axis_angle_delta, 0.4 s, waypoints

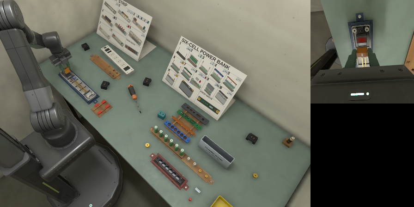R 321 332 908, 0 0 -100, 100 0 0, 29. Base. Camera 31 -693 1944, 39 38 -84, 70 -72 1

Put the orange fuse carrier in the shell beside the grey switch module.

position: 0.0 0.0 -3.5; rotation: -0.88 0.47 -0.01 0.1; gripper: 1.9
base: 0.0 0.0 0.0
